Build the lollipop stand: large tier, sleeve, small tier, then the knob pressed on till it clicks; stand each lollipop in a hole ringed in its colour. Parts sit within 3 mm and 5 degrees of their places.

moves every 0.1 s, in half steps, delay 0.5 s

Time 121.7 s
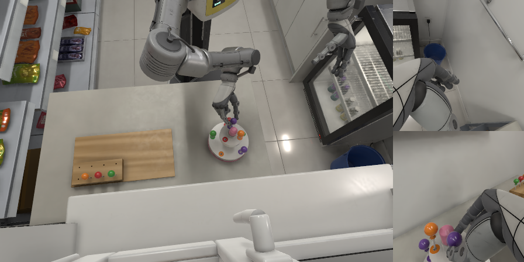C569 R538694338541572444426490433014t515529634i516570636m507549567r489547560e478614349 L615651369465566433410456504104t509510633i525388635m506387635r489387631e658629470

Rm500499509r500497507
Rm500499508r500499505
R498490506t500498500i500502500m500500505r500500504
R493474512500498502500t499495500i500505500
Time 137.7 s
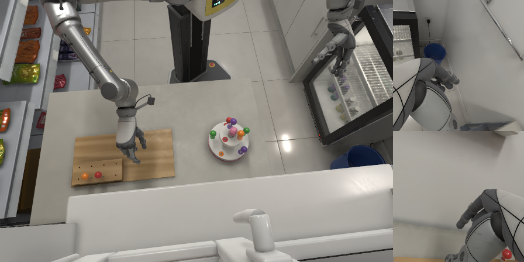C569 R447695302527589464475470408031t513518634i516583636m507547580r489543571e397614406 L615651369465566433410456504104t509510633i525388635m506387635r489387631e658629470

R399514473498502492500
R403514473498502492500e531508439
R409512473498504492500e546506420
R429512478498504494500
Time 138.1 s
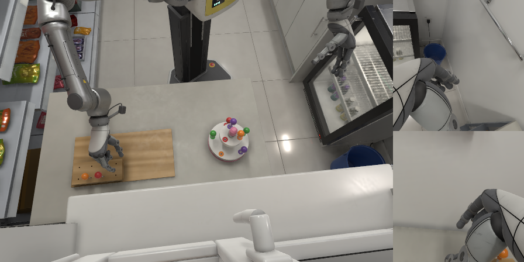C569 R425699295532587463472471408031t513518634i516583636m507547580r489543571e399611403 L615651369465566433410456504104t509510633i525388635m506387635r489387631e658629470

R461518488498502496500
R482516497
hold
hold
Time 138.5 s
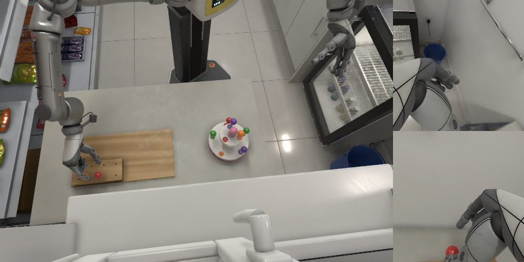C569 R403703289537585463469474409031t513518634i516583636m507547580r489543571e406612391 L614651369465566433410456504104t509510633i525388635m506387635r489387631e658629470

R500496504
hold
R502498502
hold
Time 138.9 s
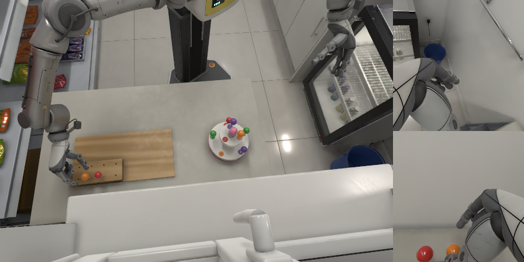C569 R395707286539584462467474409031t513518634i516583636m507547580r489543571e411615383 L615651369465566433410456504104t509510633i525388635m506387635r489387631e658629470

hold
R504496506
hold
hold
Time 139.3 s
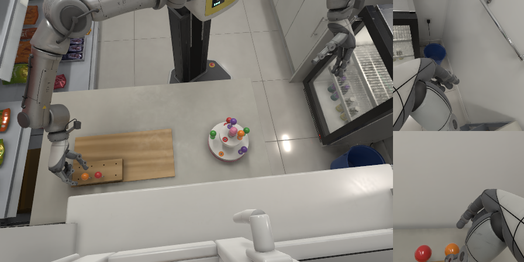C569 R395707286539584462467474409031t513518634i516583636m507547580r489543571e411615383 L615651369465566433410456504104t509510633i525388635m506387635r489387631e658629470

hold
R500510502t501505500i500496500
R500526502t501506500i500495500e515522475
R502528502t501506500i500495500e511526477
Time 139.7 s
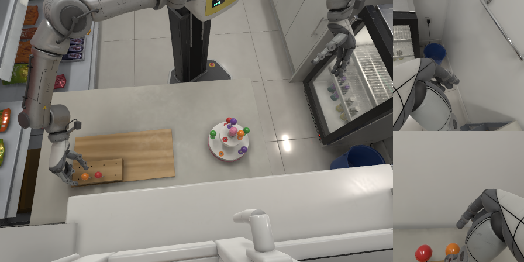C569 R395707286539584462467474409031t513518634i516583636m507547580r489543571e411615383 L615651369465566433410456504104t509510633i525388635m506387635r489387631e658629470

R500522504t501504500i500494500e509522482
R502510502t501503500i500494500
Rt501503500i500494500
R500496504t501504500i500494500
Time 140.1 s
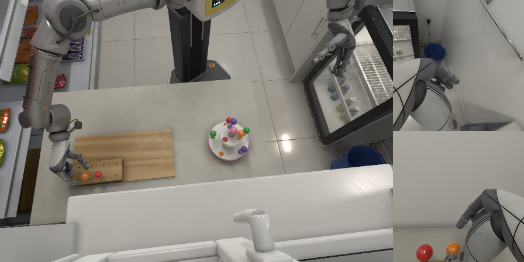C569 R395709286539584462467474409028t514520634i517581636m507547580r489543571e412617381 L615651369465566433410456504104t509510633i525388635m506387635r489387631e658629470

R500496504t501504500i500494500
Rt501504500i500494500
Rt500504500i500494500
Rt500504499i500494498
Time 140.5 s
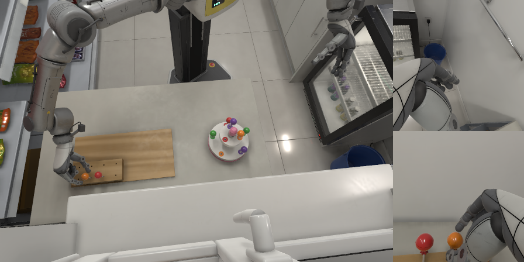C569 R395714286539584462467474409019t515526634i517574636m507547580r489543571e413619379 L615651369465566433410456504104t509510633i525388635m506387635r489387631e658629470

R502494504t501509497i502489496m500500497r500500497
R502480504t501515496i502486495
R500458502t501515496m500500496r500500497
R500438502500496500500t501515496i502487496m500500497r500500497
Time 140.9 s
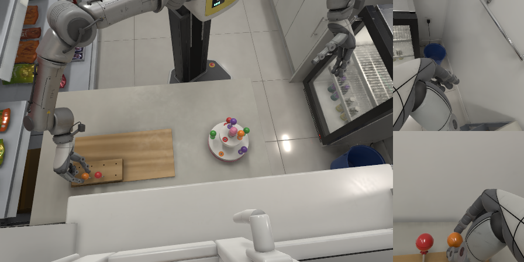C569 R395714286539584462467474409013t515529634i517569636m507547580r489543571e413619379 L615651369465566433410456504104t509510633i525388635m506387635r489387631e658629470

R502426504498492500500t501515496m500500497r500500497
R508414504498488500500t501515496m500500497r500500497e480466541
R518410505498486500500t501515497m500500497r500501497
R547434512498482500500t501514497m500500497r500501497
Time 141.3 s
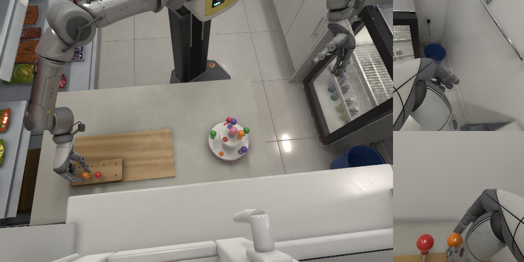C569 R395711286539584462467474409011t515529634i517566635m507547577r489543568e411616382 L615651369465566433410456504104t509510633i525388635m506387635r489387631e658629470

R579462516496480498500t501514496m500500497r500501497
R595488521498480498500t501514496m500500497r500501498
R599504523498482500500t501514496m500500497
R601508523498484500500t501514496m500501498r500502499
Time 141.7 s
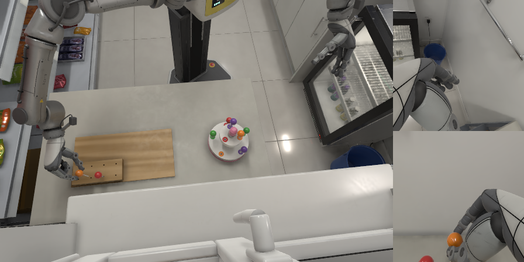C569 R397695286541583464473473407011t515530634i517567635m507548574r489543565e406608392 L615651369465566433410456504104t509510633i525388635m506387635r489387631e658629470

R601508523498484498500t501514496
R599508523498484498500t501514496
R599508523498484498500t501514496
R599508523498484498500t501514496
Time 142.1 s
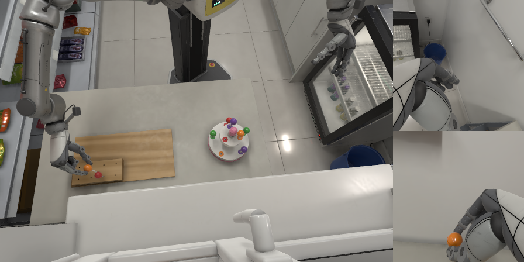C569 R414689290546583468486472405011t515530634i517567635m507548570r489545561e404604398 L615651369465566433410456504104t509510633i525388635m506387635r489387631e658629470

R599508523498482500500t501514496
R601508523498482500500t501514496
R601508523498484498500t501514496
R599508523498484498500t501514496
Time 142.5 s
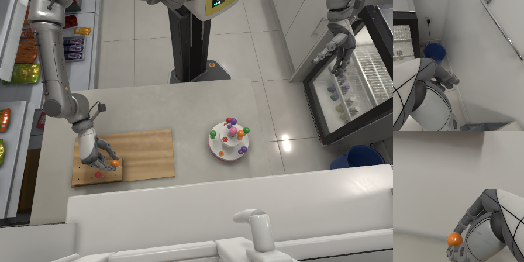C569 R436691294550582472497470405012t515530634i517567635m507549568r489547560e404605398 L615651369465566433410456504104t509510633i525388635m506387635r489387631e658629470

R599508523498484498500t501514497
R599508523498484498500t501514497
R599508523498484498500t501514496
R599508523498484498500t501514496
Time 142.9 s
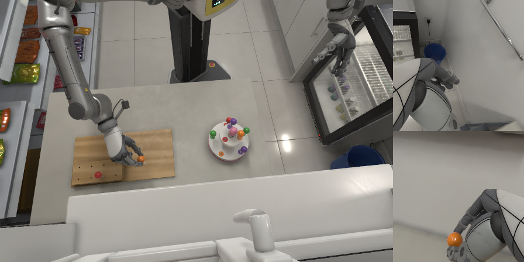C569 R458693299553582478509469405012t515530634i517567635m507549568r489547560e405607395 L615651369465566433410456504104t509510633i525388635m506387635r489387631e658629470

R599508523496484498500t501514496
R601510523496484498500t501514496
R601508523498484498500t501514496
R601508523498484498500t501514496
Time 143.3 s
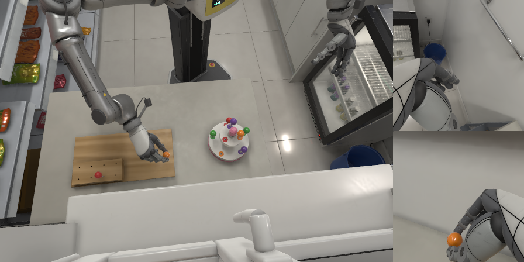C569 R480695303556581483519467408012t515530634i517567635m507549568r489547560e409610388 L615651369465566433410456504104t509510633i525388635m506387635r489387631e658629470

R597508523498486498500t501514496e555514447
R591508523498486498500t501514496e555512451
R581504520496486498500t501514496
R553516515498490498500t501514496
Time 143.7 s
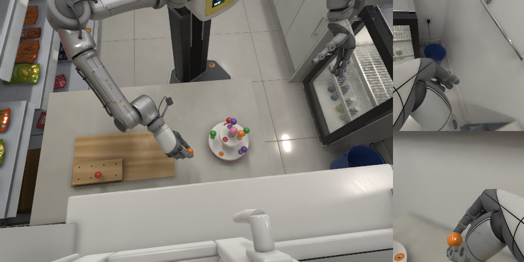C569 R502698308559580489530466411012t515530634i517567635m507549568r489547560e416613377 L615651369465566433410456504104t509510633i525388635m506387635r489387631e658629470

R528520509500494498500t501514497
R508512504t501514497
R502502504t501514496
R500498504498500500500t501514496
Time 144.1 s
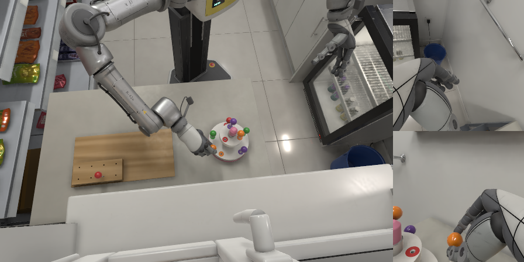C569 R523700312560580495540464415012t515530634i517567635m507549568r489547560e426616368 L615651369465566433410456504104t509510633i525388635m506387635r489387631e658629470

Rt501514496
Rt501514496
Rt501514496
R500504502t501514496
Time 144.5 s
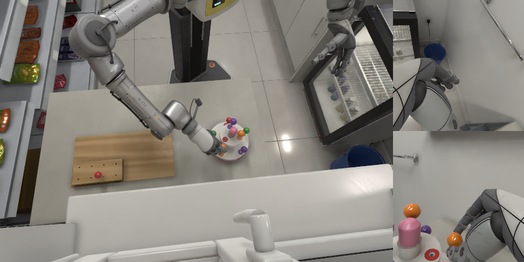C569 R529704313561579497543464417012t515530634i517567635m507549568r489547560e430618365 L615651369465566433410456504104t509510633i525388635m506387635r489387631e658629470

R500512500t501514496
R500518500t501514496
R500516502t501514496
R500510504t501514496
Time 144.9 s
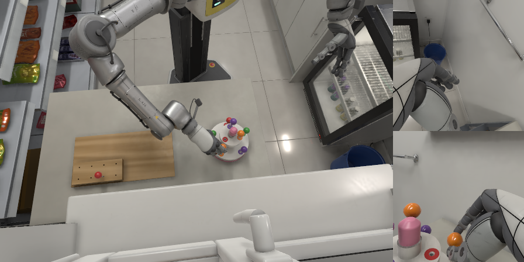C569 R529704313561579496543463417012t515530634i517567635m507549568r489547560e430618365 L615651369465566433410456504104t509510633i525388635m506387635r489387631e658629470

Rt501514497
Rt501514497
Rt501514496
Rt501514496
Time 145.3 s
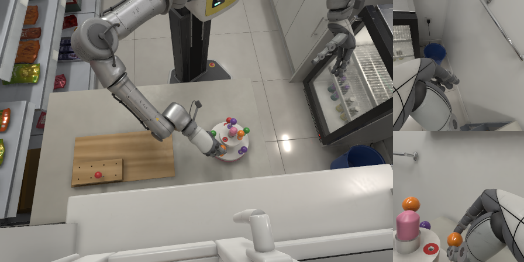C569 R529707313561579496543463417012t515530634i517567635m507549568r489547560e431620363 L615651369465566433410456504104t509510633i525388635m506387635r489387631e658629470

Rt501514496
R502500502t501514496
R502506502t501514496
R500510504t501514496
